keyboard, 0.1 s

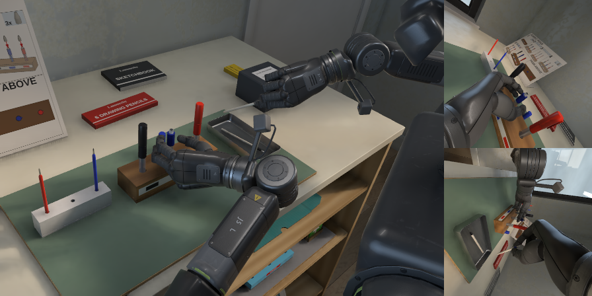R 135 437 760, -68 58 45, -55 0 -83, 0, tips 16 39 124, 16 55 125, 7 44 66, -10 42 59, -22 40 54. L -38 483 649, -47 21 86, 87 0 49, 25, tips 15 -27 124, 24 -67 126, 7 -67 125, -10 -40 66, -21 -39 59. Base. Camera 1376, 7 60 80, 99 -12 0

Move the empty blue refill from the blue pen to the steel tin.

-
